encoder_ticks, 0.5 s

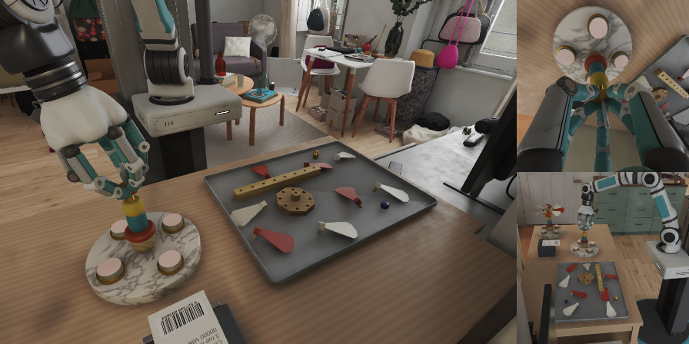R joints 32 22 91 18 69 -107, 563 -233 173, 13 25 -96, 36 89 28, 16, tips 0 -21 144, 19 -4 147, 7 12 144, -8 10 144, -18 -2 146. Torso joints 580. Base. Camera 959 -258 431, -68 47 -56, 55 83 3
2416,2299,3086,2250,2832,836,16,0,-21,144,19,-4,147,7,12,144,-8,10,144,-18,-2,146,580,0,0,2048

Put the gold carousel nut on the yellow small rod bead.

2399,2310,3065,2207,2855,784,22,0,-26,144,23,-7,147,10,15,144,-10,13,144,-21,-5,146,580,0,0,2048
